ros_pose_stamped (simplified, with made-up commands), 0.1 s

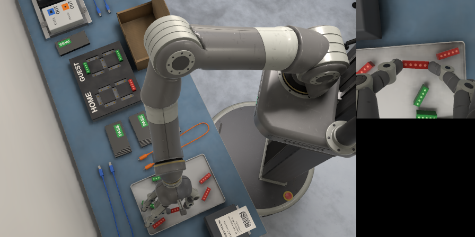R 317 401 62, -17 34 -92, 86 51 3, 43, tips 0 -34 176, 30 110 168, 0 32 178, -30 108 170. Camera 285 505 1365, 8 -30 -95, -97 -25 0
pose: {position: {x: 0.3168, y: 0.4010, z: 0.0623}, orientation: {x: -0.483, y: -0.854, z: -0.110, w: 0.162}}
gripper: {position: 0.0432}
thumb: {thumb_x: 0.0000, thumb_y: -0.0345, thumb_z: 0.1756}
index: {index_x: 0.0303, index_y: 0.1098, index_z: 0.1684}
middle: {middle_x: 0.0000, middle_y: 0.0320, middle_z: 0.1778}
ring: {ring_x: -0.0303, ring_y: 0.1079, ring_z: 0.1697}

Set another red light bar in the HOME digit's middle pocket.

pose: {position: {x: 0.3448, y: 0.3701, z: 0.0791}, orientation: {x: -0.527, y: -0.827, z: -0.118, w: 0.156}}
gripper: {position: 0.0282}
thumb: {thumb_x: 0.0000, thumb_y: -0.0270, thumb_z: 0.1738}
index: {index_x: 0.0303, index_y: 0.1018, index_z: 0.1734}
middle: {middle_x: 0.0000, middle_y: 0.0208, middle_z: 0.1750}
ring: {ring_x: -0.0303, ring_y: 0.0999, ring_z: 0.1747}
